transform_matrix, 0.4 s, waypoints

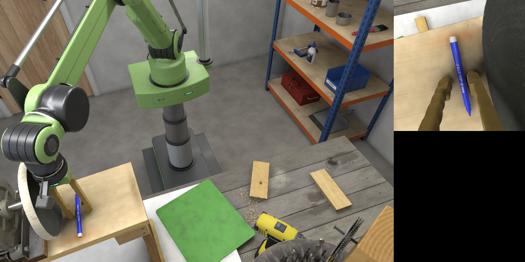R 819 -406 400, 0 0 -100, 2 -100 0, 26. Camera 1279 -195 1061, -67 17 -72, 31 95 -6
matrix: 1.000 0.019 0.000 0.819 0.019 -1.000 0.000 -0.406 0.000 0.000 -1.000 0.400; gripper: 0.026

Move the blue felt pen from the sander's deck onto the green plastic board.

matrix: 1.000 0.018 0.000 0.820 0.018 -1.000 -0.005 -0.407 0.000 0.005 -1.000 0.397; gripper: 0.007
